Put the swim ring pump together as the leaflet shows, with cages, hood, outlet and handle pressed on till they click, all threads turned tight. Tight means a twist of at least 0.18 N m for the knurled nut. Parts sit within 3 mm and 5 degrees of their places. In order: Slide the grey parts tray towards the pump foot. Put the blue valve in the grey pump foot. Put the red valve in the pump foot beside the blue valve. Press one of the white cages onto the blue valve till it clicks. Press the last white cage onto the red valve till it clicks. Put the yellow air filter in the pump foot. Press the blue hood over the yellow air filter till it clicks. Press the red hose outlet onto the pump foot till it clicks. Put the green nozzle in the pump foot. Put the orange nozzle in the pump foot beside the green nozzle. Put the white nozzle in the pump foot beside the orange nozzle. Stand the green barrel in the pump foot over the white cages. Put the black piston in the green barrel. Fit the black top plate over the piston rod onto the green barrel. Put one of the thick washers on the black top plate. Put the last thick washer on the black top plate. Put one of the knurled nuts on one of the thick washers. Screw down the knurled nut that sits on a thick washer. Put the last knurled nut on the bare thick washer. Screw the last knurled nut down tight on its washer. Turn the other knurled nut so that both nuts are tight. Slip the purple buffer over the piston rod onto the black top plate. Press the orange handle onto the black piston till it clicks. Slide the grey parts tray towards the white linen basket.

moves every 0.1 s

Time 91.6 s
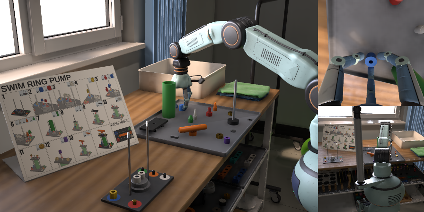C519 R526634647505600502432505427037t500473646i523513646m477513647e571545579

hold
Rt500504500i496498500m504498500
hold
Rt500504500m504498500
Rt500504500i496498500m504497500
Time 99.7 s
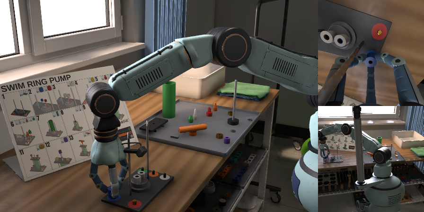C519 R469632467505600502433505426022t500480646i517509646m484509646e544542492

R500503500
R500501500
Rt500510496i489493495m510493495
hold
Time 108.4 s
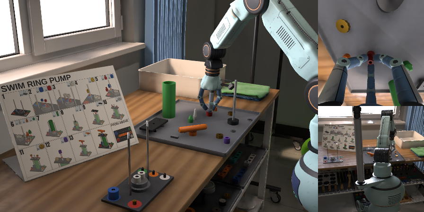C519 R555631629497600505411500454015t500484646i512507646m486508645e585514565

hold
Rt500499500i501500500m499500500
Rt500504497i493496495m507496496
Rt500506496i491495493m510495494
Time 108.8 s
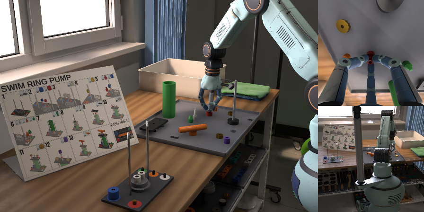C519 R555631629497600505411500454011t500485646i510506645m488507645e585514565

Ri492495495m509495495
Rt500507498i492496496
hold
Rt500506497
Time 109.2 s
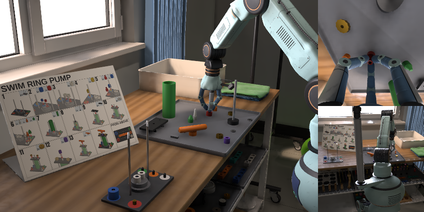C519 R555631629497600505411500454009t500486646i509505645m489507645e585514565

Rt500506497m508495496
R500499500i491495495
R500491500
R498480498t500507497m509494495
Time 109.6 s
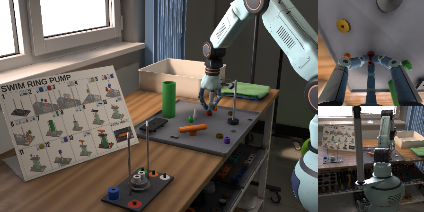C519 R555630629497600505411500454009t500486645i509505645m489507645e586513565

R491471491i491495495
R483467483t500507496
R476468473500501500500t500508496i490495495m510494494
R473473465
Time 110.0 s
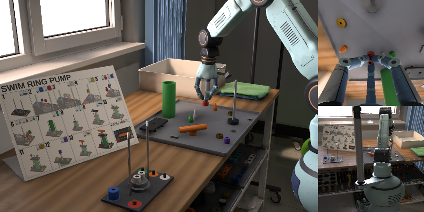C519 R548616622497600505411500455008t500487645i509505645m489507645e587507556

R473478459i490495494m510493494
R474480455t500509495i488493493m512492493
R476482453500501500500t500510495i488493492m512492492
R477483452
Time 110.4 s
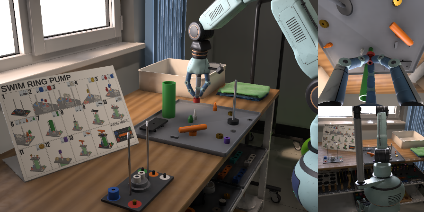C519 R537607603497600506410500456008t500487645i509505645m489506645e587500543

R478484452
R479485451
R480486450
R480487450499501500500
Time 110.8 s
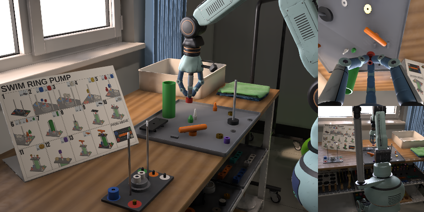C519 R528600582497600506410500456008t500487645i509505645m489506644e590495533

R480487450
R480487450
R480487451
R480487450
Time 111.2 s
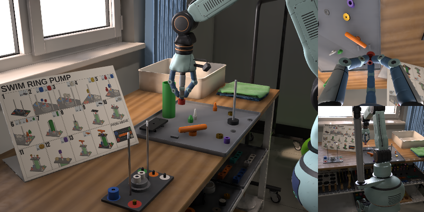C519 R519595560498600506410500457008t500487645i509505645m489506644e592493526

R480487450499501500500
R480488450
R480488450
R480488450
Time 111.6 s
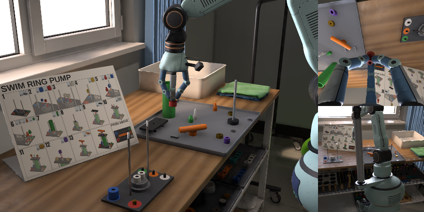C519 R511590540498600506409500458008t500487645i509505645m489506644e591493521

R481488450
R481488450499501500500
R480488450
R480489450
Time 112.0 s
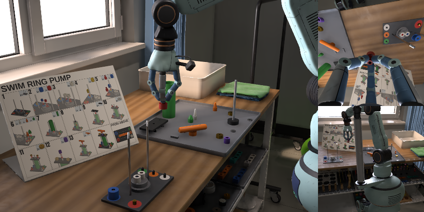C519 R502584515498600506409500459008t500487645i509505645m489506644e586495517

R480490450
R480491449
R481493449
R481494449500501500500
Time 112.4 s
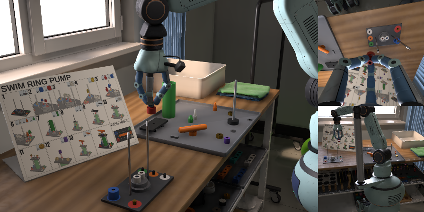C519 R493579493498600505409500459008t500487645i509505645m489506644e578500510

R481496448
R481500448
R482507449
R485516453499501500500
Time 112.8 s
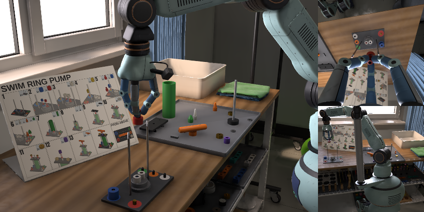C519 R485580470498600506408501460008t500487645i509505645m489506644e567509498

R491532467
R497546481
R501553492499500501500i488494494m512492493
R502554497
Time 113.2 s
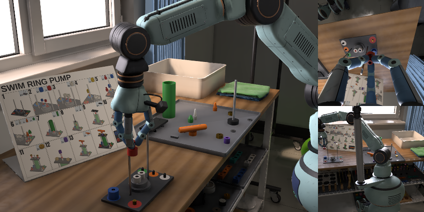C519 R483597460498600506408501461008t500487645i509505645m489506644e561516492

R502552499
R501547499500501500500
R500539500
R500532500
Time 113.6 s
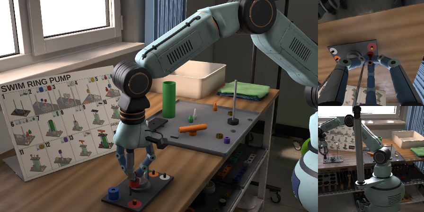C519 R484618459499600506408501461008t500487645i508505645m489506645e557521491

R501523500
R501515500
R500508500
hold
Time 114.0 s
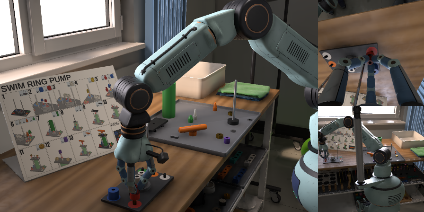C519 R484626459499600505408501461008t500487645i508505645m489506645e555524490

hold
hold
hold
R500500499
R500501497
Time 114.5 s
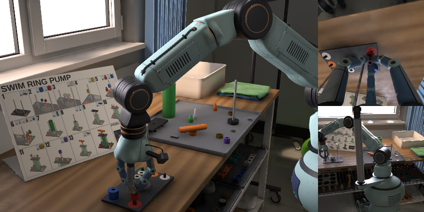C519 R484626459498600505408501461008t500487645i508505645m489506645e555524490

R500503496
R500503497
R500503499i488493492
R500504500
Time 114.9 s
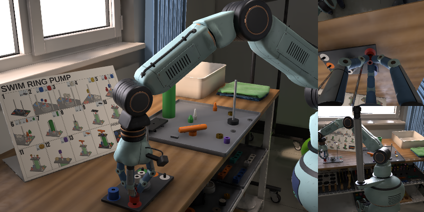C519 R484627458498600505408500461008t500487645i508505645m489506645e554525489

R500504501
R500504501
R500504500
R500504500
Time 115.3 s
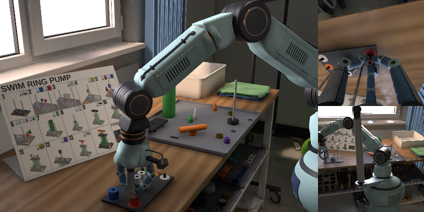C519 R484629458498600505408501461008t500487645i508505645m489506645e554526489

R500503500
hold
hold
hold
R500504500t500516491i481489486m520487486
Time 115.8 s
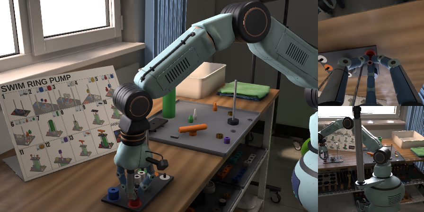C519 R484629458498600505408500461008t500487645i508505645m489506645e554526489

R500508500t500522486i475486479m526484479
R500510500i475486479m527483478
R500512499500500500500
R500513500i477485481
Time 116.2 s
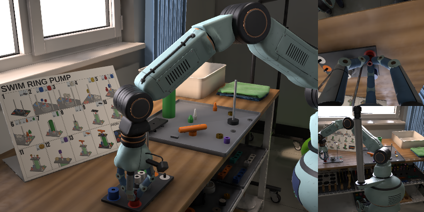C519 R484631458498600505408500461006t500487644i506506643m489506644e553527489

R500514500i476484479m527485479
hold
hold
R501507499
R501502499
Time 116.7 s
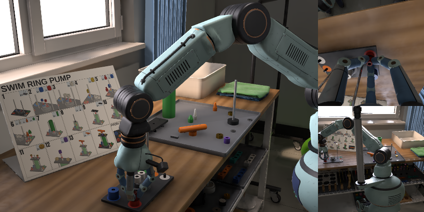C519 R484631458498600505408500462006t500487644i505506643m489506643e553527489

R500499499
R500497499
R500497499
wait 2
R500500500
hold
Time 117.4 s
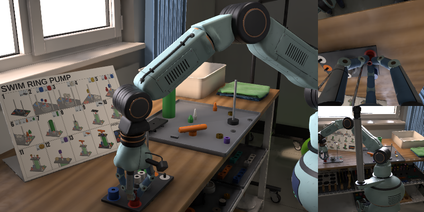C519 R484630458498600505408500461006t500487644i506506643m489506644e553527489

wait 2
Rt500514493i485490489m517490489
Rt500502499i497498499m503498499
Rt500498500i501501500m499501500
Rt500497500i503502500m497502500
hold
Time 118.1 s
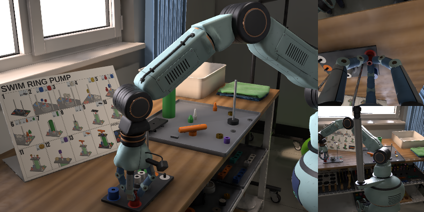C519 R484630458498600505408500461012t500484645i508507644m487507644e554526489

hold
hold
Rt500499500i506502501m498501501
Rt500497501i507502502m497502502
Ri507502503m497502502
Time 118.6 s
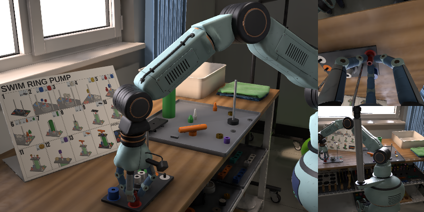C519 R484630458498600505408500461019t500482645i514509645m484509646e553526489

Rt500497501i505501502
Rt500498501i503501501m498501501
hold
R500496500m499501500
R501486499
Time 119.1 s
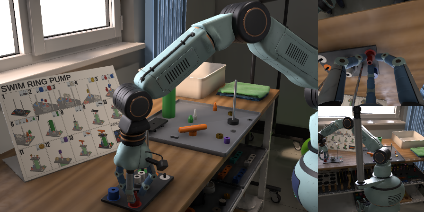C519 R484629458498600505408500461025t500479646i518510646m482510647e554526489

R505477499
R515472498500501500500
R526472502499501500500
R534479513499501500500
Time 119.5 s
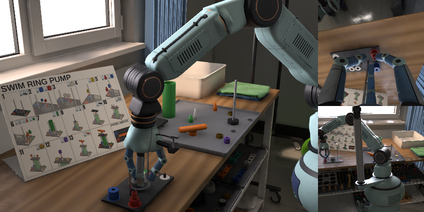C519 R492617459497600504407499462025t500479646i518510646m482510646e560517492

R537487526499502499500
R533493538
R529497546499501499500
R526499548499501499500
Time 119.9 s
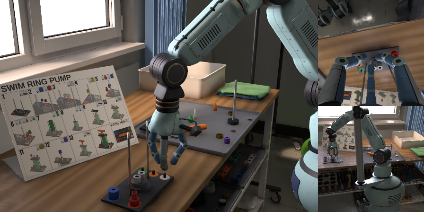C519 R506615476498600502407499464025t500479646i518510646m482510646e572504502

R523500548500501499500
R521501548500502499500
R520501550499502499500
R519501550
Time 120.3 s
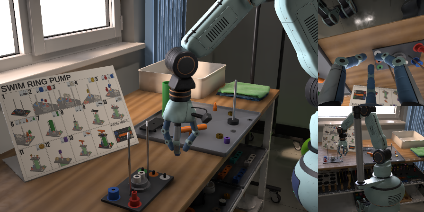C519 R514615495498600501406499466025t500479646i518510646m482510646e580498511

R517500551500501499500
R515500552500502499500
R513500551
R511500552500501500500
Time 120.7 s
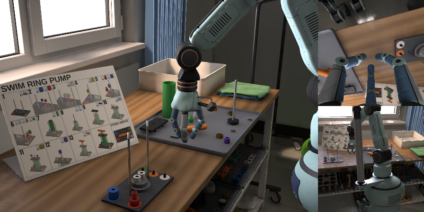C519 R521615520499600500405499468025t500479646i518510646m482510646e586495518

R510500552500501500500
R509499553500501499500
R507499552500501499500
R506499553500502500500
